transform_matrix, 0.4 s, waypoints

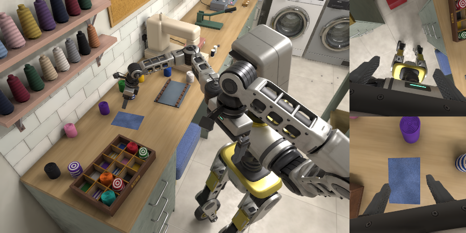R 335 -599 118, 31 -15 -94, -52 -85 -3, 73. L 267 83 482, 0 0 -100, 0 -100 0, 110. Base. Camera 582 379 993, -34 -61 -71, -88 48 1
right matrix: 0.797 -0.521 0.306 0.335 -0.499 -0.853 -0.153 -0.599 0.340 -0.031 -0.940 0.118; gripper: 0.073
left matrix: 1.000 0.001 0.000 0.267 0.001 -1.000 -0.001 0.083 0.000 0.001 -1.000 0.482; gripper: 0.110
base: 0.000 0.000 0.000

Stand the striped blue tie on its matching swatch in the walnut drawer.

right matrix: 0.700 -0.677 0.226 0.253 -0.645 -0.736 -0.207 -0.744 0.307 0.000 -0.952 0.110
